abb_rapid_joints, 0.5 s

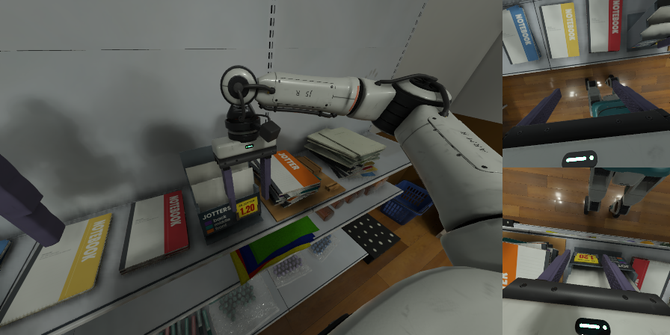R joints 106 41 -92 103 -69 99 -115, 409 -174 101, -14 0 -99, 4 100 0, 78. L joints 149 39 -109 107 -43 98 -117, 334 166 263, 0 0 -100, 0 -100 0, 128. Torso joints 392. Base. Head -28 36. Camera 147 -41 416, 71 -38 -59, -47 -88 0
T_ROB_R: MoveAbsJ [106.3,40.9,-92.5,102.5,-69.0,98.9,-114.9], vmax, fine, tool0;
T_ROB_R: g_MoveTo 78.2;
T_ROB_L: MoveAbsJ [148.6,39.3,-109.3,106.8,-42.6,97.5,-117.1], vmax, fine, tool0;
T_ROB_L: g_MoveTo 128.0;
Set_torso [391.9];
Set_base [0.0,0.0,0.0];
Set_head [-27.9,36.2];

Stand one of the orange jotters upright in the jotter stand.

T_ROB_R: MoveAbsJ [115.9,49.1,-91.9,99.3,-64.1,105.4,-97.6], vmax, fine, tool0;
T_ROB_R: g_MoveTo 118.2;
T_ROB_L: MoveAbsJ [148.5,39.2,-109.4,106.8,-42.6,97.5,-117.1], vmax, fine, tool0;
Set_base [-0.1,0.0,0.0];
Set_head [-27.8,36.3];
